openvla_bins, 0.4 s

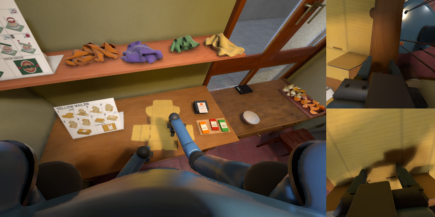R 79 192 957, 0 56 83, 0 -83 56, 85. L -114 353 828, 0 44 90, 0 90 -44, 50. Base. Head 0 56. Camera 914, 0 -56 -83

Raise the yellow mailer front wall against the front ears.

128 128 128 128 128 128 231 128 108 121 129 128 127 135 128 128 128 128 128
